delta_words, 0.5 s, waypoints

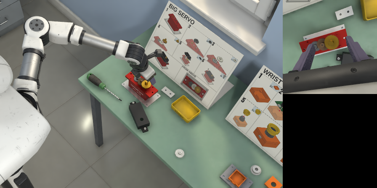R 92 1350 962, 27 94 23, 65 0 -76, 68. Camera 1494, 4 84 54, 100 -5 0

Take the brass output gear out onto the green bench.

R down 42 tipaway 0 close 36
